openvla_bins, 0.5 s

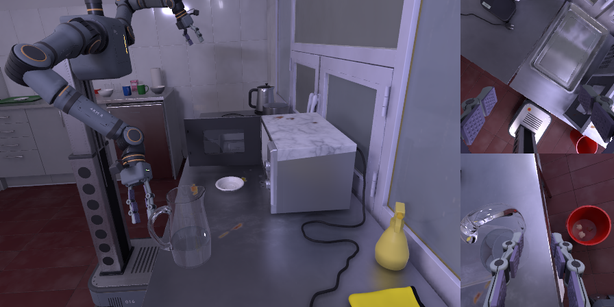R -246 173 818, 24 94 -23, -92 30 27, 39. L -180 -594 1559, 46 76 47, 58 15 -80, 106. Camera 597, -6 -93 -37

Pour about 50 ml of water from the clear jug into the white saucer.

138 141 118 126 89 113 94 128 128 128 128 128 128 255
